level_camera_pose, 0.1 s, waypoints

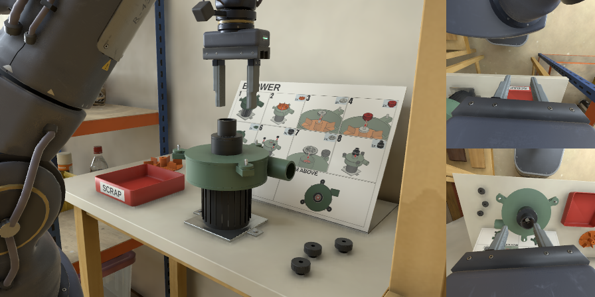R 23 62 650, 1 100 0, -84 1 54, 54. L -341 124 694, 0 100 0, -72 0 69, 42. Base. Camera 304, 0 23 97, 100 0 0
R506515413501600500416501554054 L415531423500600500428500569042 B500500500

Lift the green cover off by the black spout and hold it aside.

R503516414500600500416500554054
